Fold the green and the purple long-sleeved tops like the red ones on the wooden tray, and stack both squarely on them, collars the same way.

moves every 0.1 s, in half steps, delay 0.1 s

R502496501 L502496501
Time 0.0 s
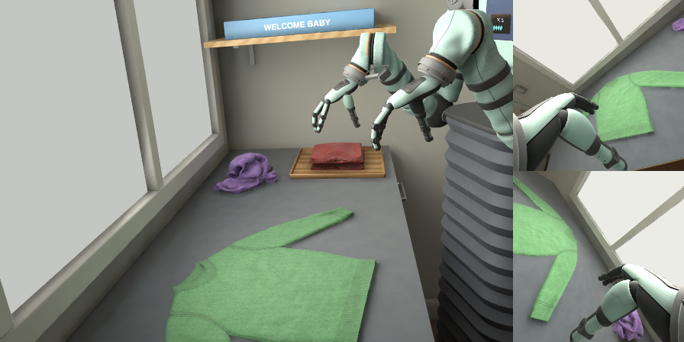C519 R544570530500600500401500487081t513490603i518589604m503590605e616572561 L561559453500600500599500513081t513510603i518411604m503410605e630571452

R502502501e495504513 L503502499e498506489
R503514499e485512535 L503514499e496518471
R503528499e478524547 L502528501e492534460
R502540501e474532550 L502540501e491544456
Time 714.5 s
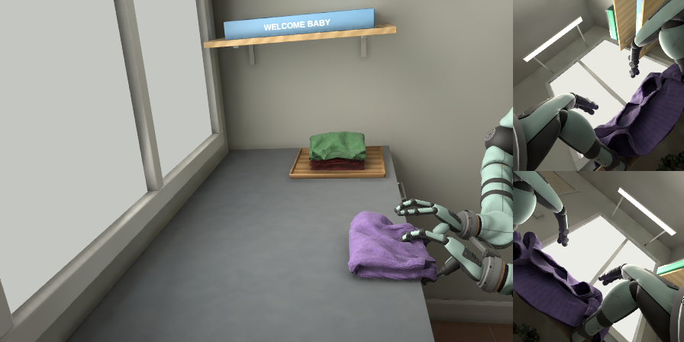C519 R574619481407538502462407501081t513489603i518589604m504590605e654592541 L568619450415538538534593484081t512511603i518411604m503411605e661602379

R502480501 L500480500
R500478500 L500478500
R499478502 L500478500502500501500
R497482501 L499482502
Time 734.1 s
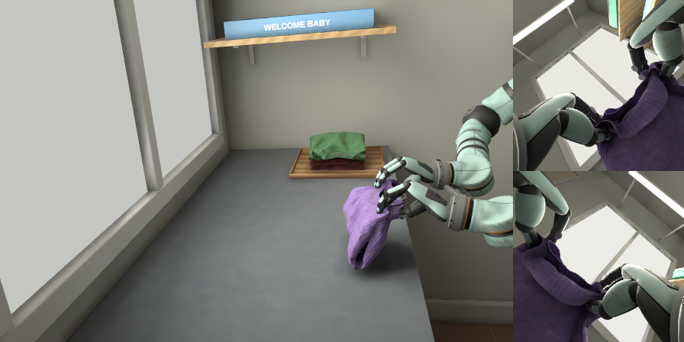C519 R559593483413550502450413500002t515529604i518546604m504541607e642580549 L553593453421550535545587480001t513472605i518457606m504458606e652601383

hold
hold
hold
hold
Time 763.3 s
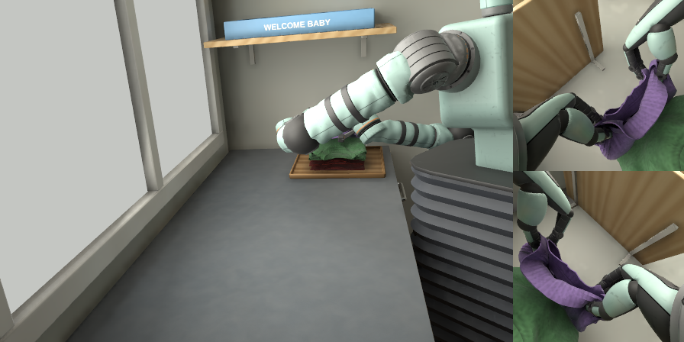C519 R570592619501562579501421562002t513527604i518543602m504541607e643595583 L541592625533561572474579445001t515471605i518457606m504459605e521568511

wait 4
L504496500
hold
hold
hold
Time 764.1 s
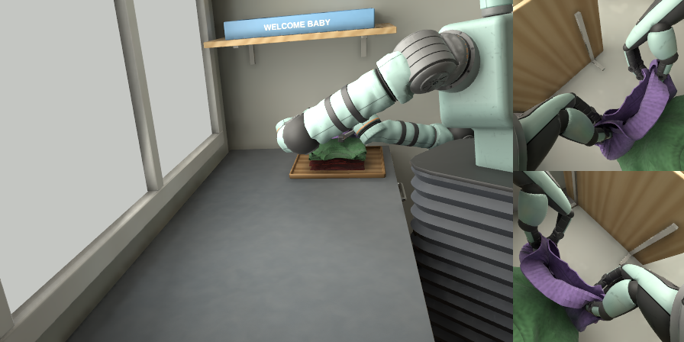C519 R570592619501562579501421562002t513527604i518542601m504541607e643595583 L541592625533561572474579445001t515471605i518457606m504459605e521568511

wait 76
R501498498 L501498496
R501502496 L502502494497500501500
R501506492499500502500 L501506492
R500510489e498498499 L500508489
R500512489498500499500e497496503 L500510489
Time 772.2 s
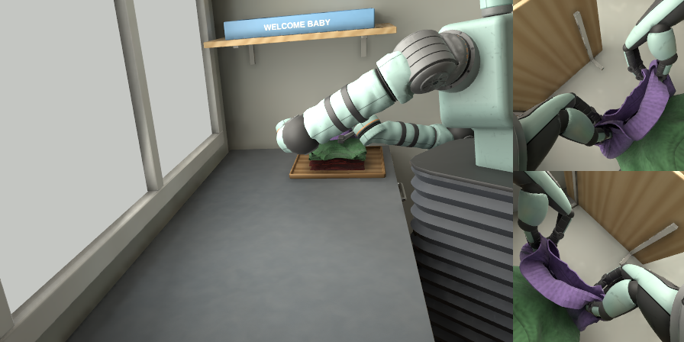C519 R570593618501562579501421562002t513527604i518542601m504541607e643595582 L541593624533562571474578444001t515471605i518457606m504459605e521568510

R502512490e497498501 L502512490
R502512490497500501500e497498501 L501514492497500501500
R501512492e497498501 L501512492
R500512494e497498501 L501510492
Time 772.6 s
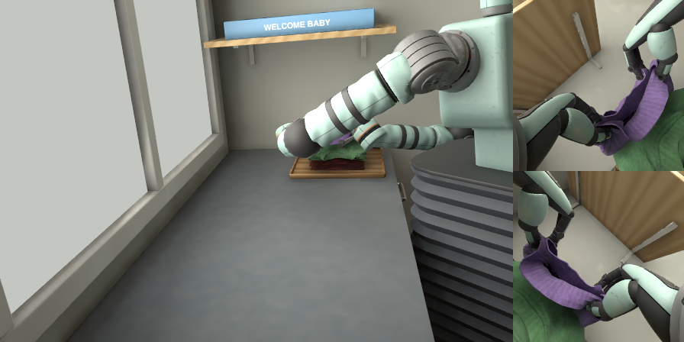C519 R570596616501563578501422563002t513527604i518542601m504541607e643595582 L540596622533563571474578443001t515471605i518457606m504459605e521569509

R501512492498500499500e497498501 L501512492497500501500
R503512493e497498501 L503514493
R502512494497500501500e497498501 L503512493
R501510496e497498501 L502508494
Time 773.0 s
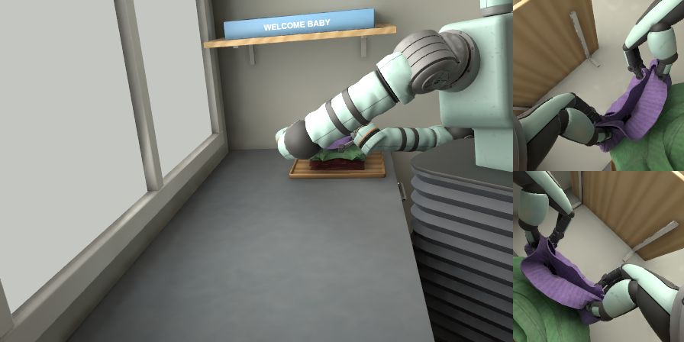C519 R569599615501563577501423563002t513527604i518542601m504541607e642595582 L540600620532564570473577442001t515471605i518457606m504459605e522570508

R501504496e497498503 L501504498499500502500
hold
R503500499 L503498499
hold
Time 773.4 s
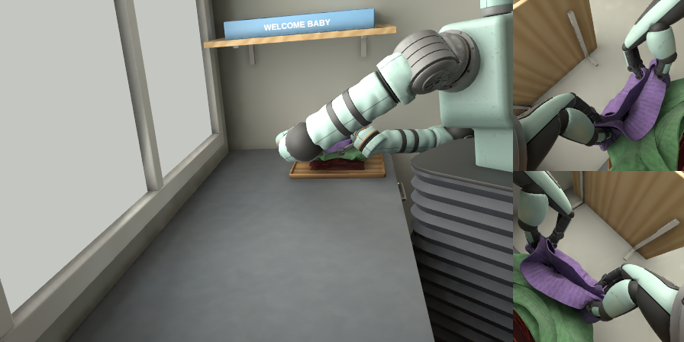C519 R569601614501564577501423564002t513527604i518542601m504541607e642595582 L540601620532564570473577442001t515471605i518457606m504459605e522571507

hold
R503496499
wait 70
R503500499 L503498499
R501502496 L501500496
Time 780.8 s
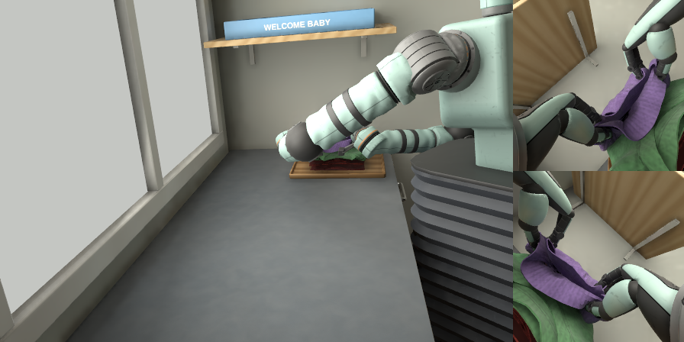C519 R569602614501564577501423564002t513527604i518542601m504541607e642595582 L540602620532564570473577442001t515471605i518457606m504459605e522571507

R501502496e496496505 L501502496
R501504496e496496505 L501504496
R501504496e497498503 L502504494
Re497498503 L504502495
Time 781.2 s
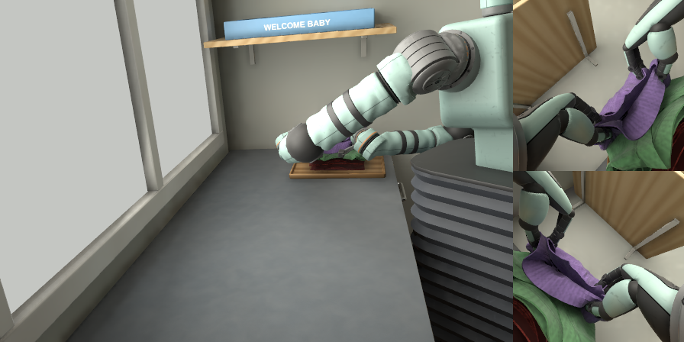C519 R569603613501564577501423564002t513527604i518542601m504541607e642594582 L539603619532564570473577442001t515471605i518457606m504459605e522572507

R503498499
L503498499
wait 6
Rt500508498i499495498m500495496
Rt500498500i499514505m500513497 Lt501474488i498516492m500505496
Rt500491500i498523505m500520498 Lt499489495i500502498m500495499
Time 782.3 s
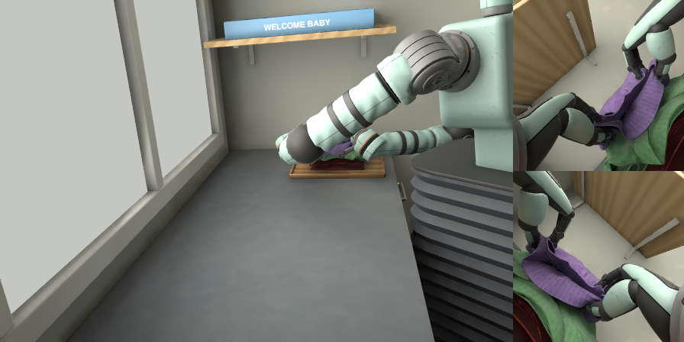C519 R569603613501564577501423564002t513527604i518542601m504541607e641594583 L540603619532564570473577442001t515471605i518457606m504459605e523572506

Rt500488500i498525503m500525496 Lt498506499i500487500m500484501
Rt500491500i499513500m500515498 Lt498511499i499485499m500486500
Rt500497500i501500499m500503500 Lt498514500i499482499m500483500
Ri501495500m500497502 Lt499509500i500490499m500492500
